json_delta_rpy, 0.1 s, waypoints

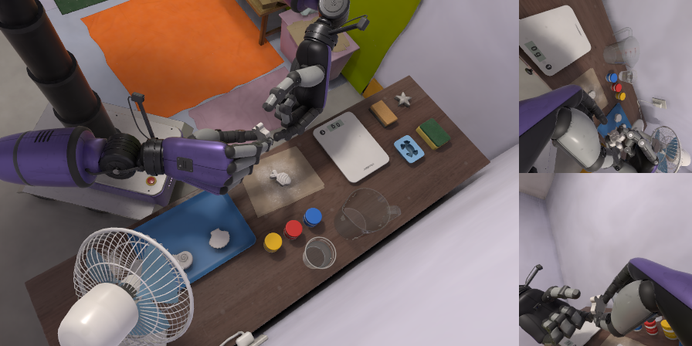R 725 -195 208, 67 64 -37, 72 -47 50, 13, tips 26 54 217, 27 107 219, 12 79 109, -18 75 98, -39 74 89. L 757 -132 219, -55 -84 0, -42 27 87, 45, tips 26 -33 218, 26 -131 219, 11 -77 129, -17 -71 115, -38 -68 104. Camera 741 -639 988, 1 41 -91, 97 21 10

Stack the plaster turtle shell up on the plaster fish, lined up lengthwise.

{"right": {"position": {"x": -0.7, "y": 1.0, "z": 0.1}, "rotation": {"roll": 0.1, "pitch": 0.2, "yaw": 0.1}, "grip": 0.00, "thumb": {"thumb_x": 0.9, "thumb_y": 12.8, "thumb_z": -3.2}, "index": {"index_x": 1.8, "index_y": -12.0, "index_z": -3.0}, "middle": {"middle_x": -0.2, "middle_y": -0.8, "middle_z": 1.6}, "ring": {"ring_x": 0.0, "ring_y": 0.2, "ring_z": -0.3}, "little": {"little_x": 0.7, "little_y": 0.0, "little_z": 0.0}}, "left": {"position": {"x": -13.6, "y": -21.4, "z": 0.4}, "rotation": {"roll": 0.0, "pitch": -0.2, "yaw": 0.0}, "thumb": {"thumb_x": 0.0, "thumb_y": -0.1, "thumb_z": 0.0}, "index": {"index_x": 0.0, "index_y": 0.4, "index_z": 0.0}, "middle": {"middle_x": 0.0, "middle_y": -0.1, "middle_z": 0.2}, "ring": {"ring_x": -0.1, "ring_y": -0.2, "ring_z": -0.2}, "little": {"little_x": 1.1, "little_y": 0.6, "little_z": 0.4}}}
